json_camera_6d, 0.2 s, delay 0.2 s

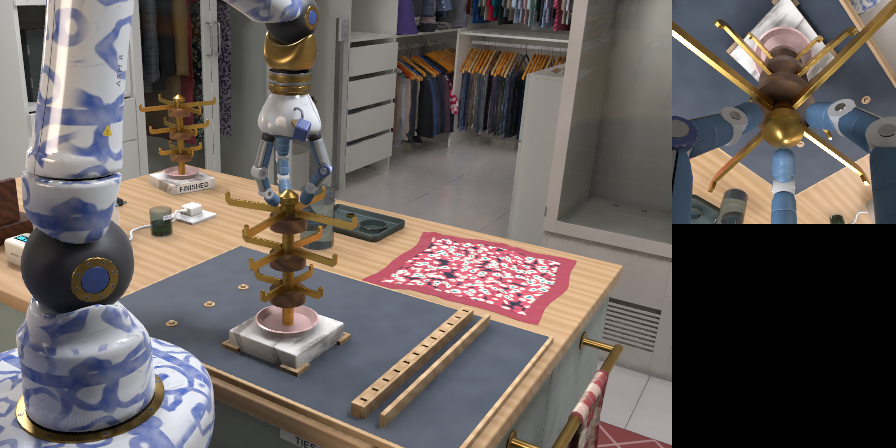R -70 -45 1048, -4 94 35, -96 -13 24, 36, tips 0 -26 146, 22 13 147, -23 13 147. Base. Camera 572, 3 -94 -34
{"arm": {"position": [-0.070, -0.045, 1.048], "rotation": [-0.272, 0.325, -0.906, -0.961, -0.130, 0.243], "gripper": 0.036, "thumb": [0.000, -0.026, 0.146], "index": [0.022, 0.013, 0.147], "middle": [-0.023, 0.013, 0.147]}, "base": [0.000, 0.000, 0.000]}

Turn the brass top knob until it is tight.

{"arm": {"position": [-0.070, -0.045, 1.048], "rotation": [0.573, 0.303, -0.762, -0.819, 0.172, -0.548], "gripper": 0.036, "thumb": [0.000, -0.026, 0.146], "index": [0.023, 0.013, 0.146], "middle": [-0.023, 0.013, 0.147]}, "base": [0.000, 0.000, 0.000]}
